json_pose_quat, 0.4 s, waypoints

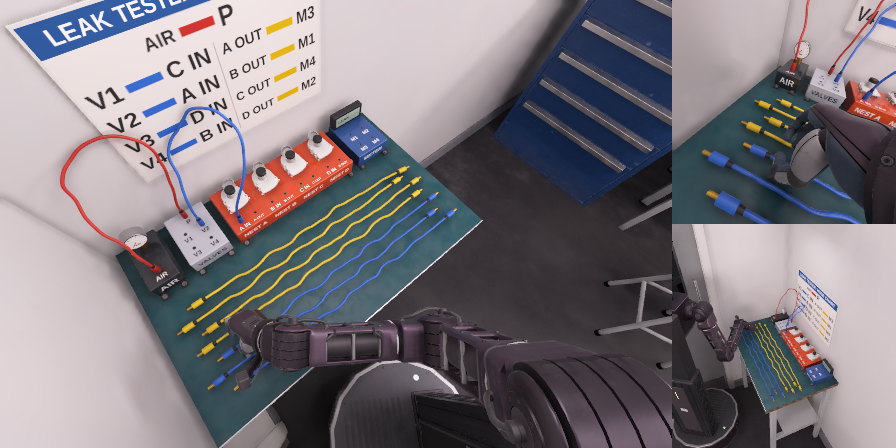R 443 -293 839, 36 25 -90, 57 -82 0, 10, tips 14 23 90, 15 55 91, 5 37 62, -8 34 55, -17 33 50. Base. Camera 270 -212 1525, -7 -44 -89, -100 8 4
{"arm": {"position": [0.443, -0.293, 0.839], "rotation": [0.068, -0.931, -0.288, -0.212], "gripper": 0.010, "thumb": [0.014, 0.023, 0.090], "index": [0.015, 0.055, 0.091], "middle": [0.005, 0.037, 0.062], "ring": [-0.008, 0.034, 0.055], "little": [-0.017, 0.033, 0.050]}, "base": [0.000, 0.000, 0.000]}

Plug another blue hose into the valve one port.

{"arm": {"position": [0.447, -0.289, 0.834], "rotation": [0.068, -0.930, -0.290, -0.214], "gripper": 0.011}}
